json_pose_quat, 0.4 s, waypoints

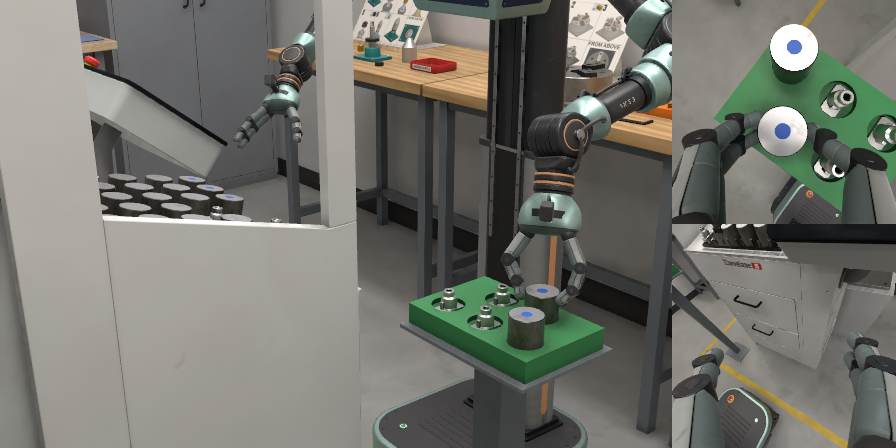R 372 -326 92, 65 50 -57, 53 -84 -12, 126, tips 0 -75 146, 12 74 147, -12 74 147. L 437 580 53, 33 23 -91, 57 -82 0, 42, tips 0 30 145, 12 -29 146, -12 -30 146. Base. Camera 1365 1428 620, -52 -78 -35, -83 56 -3
{"right": {"position": [0.372, -0.326, 0.092], "rotation": [0.178, -0.859, -0.221, -0.426], "gripper": 0.126, "thumb": [0.000, -0.075, 0.146], "index": [0.012, 0.074, 0.147], "middle": [-0.012, 0.074, 0.147]}, "left": {"position": [0.437, 0.580, 0.053], "rotation": [0.062, -0.934, -0.290, -0.197], "gripper": 0.042, "thumb": [0.000, 0.030, 0.145], "index": [0.012, -0.029, 0.146], "middle": [-0.012, -0.030, 0.146]}, "base": [0.000, 0.000, 0.000]}

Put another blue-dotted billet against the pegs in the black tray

{"right": {"position": [0.372, -0.327, 0.092], "rotation": [0.178, -0.858, -0.221, -0.427]}, "left": {"position": [0.436, 0.580, 0.065], "rotation": [0.060, -0.935, -0.288, -0.198], "gripper": 0.027, "thumb": [0.000, -0.001, 0.132], "index": [0.012, -0.005, 0.138], "middle": [-0.012, -0.003, 0.138]}}
